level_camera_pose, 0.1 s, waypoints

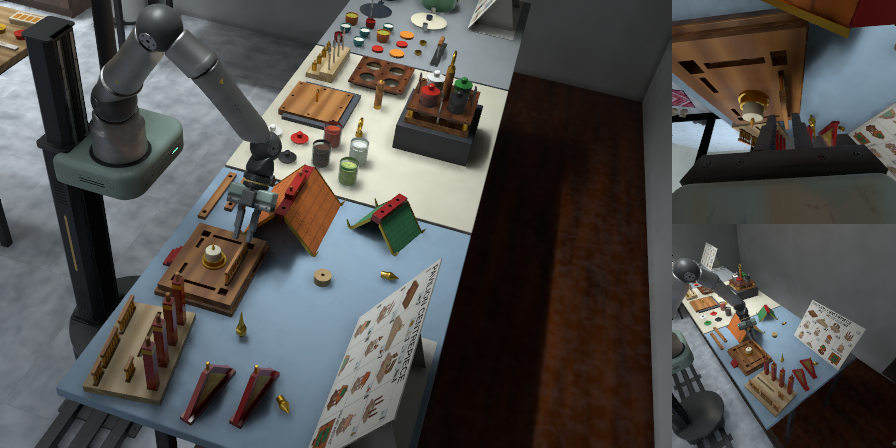R -114 1170 1256, -18 79 -58, 96 0 -29, 22. Base. Camera 2149, 6 66 75, 100 -10 0
R472793564482579442596500471022 B500500500

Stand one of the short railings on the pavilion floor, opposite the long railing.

R466783554477584451590499456022
